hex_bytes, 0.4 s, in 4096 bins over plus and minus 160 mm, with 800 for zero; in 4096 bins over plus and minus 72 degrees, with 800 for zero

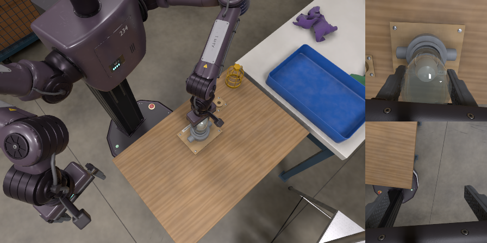R -264 625 71, 0 100 0, -60 0 -80, 110. L 39 959 400, 0 100 0, -79 0 -62, 58. Base. Camera 1095, -3 92 39, 100 4 0

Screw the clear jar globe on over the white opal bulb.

80080080080080080000080380087580080080085A800800800
